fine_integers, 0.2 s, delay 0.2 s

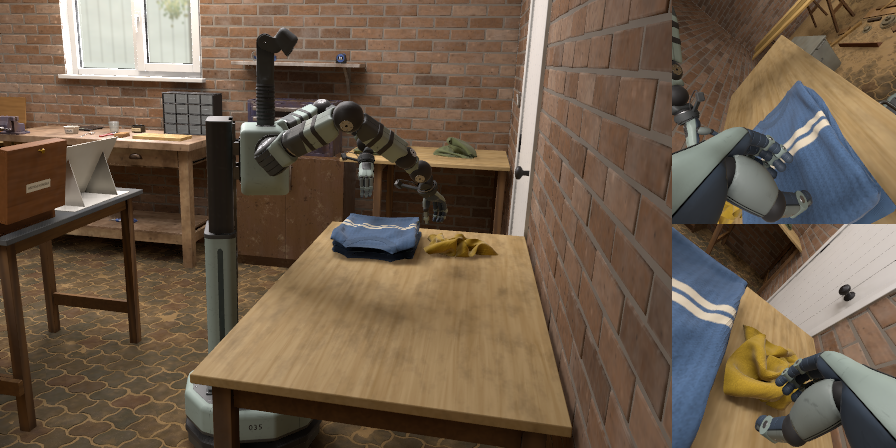R 587 -259 932, 1 0 -100, 77 64 0, 36, tips 12 15 104, 18 64 105, 3 64 105, -10 64 102. L 416 65 954, 0 0 -100, 11 99 0, 34, tips 12 -16 104, 18 -63 105, 3 -63 105, -11 -63 102. Base. Camera -12 -2148 1438, 14 96 -26, 99 -14 2
58707,-25919,93151,13318,28358,-6,3598,1243,1503,10446,1785,6367,10512,345,6354,10522,-1047,6407,10221,41644,6458,95358,1732,31351,56,3417,1239,-1600,10445,1796,-6268,10530,315,-6285,10549,-1068,-6312,10235,0,0,0

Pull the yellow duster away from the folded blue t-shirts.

58741,-25939,93128,13320,28363,-2,3569,1232,1529,10445,1790,6392,10511,342,6436,10528,-1053,6471,10217,41686,6421,95351,1731,31353,60,3412,1265,-1628,10448,1792,-6275,10527,320,-6245,10545,-1065,-6321,10232,549,-470,-33
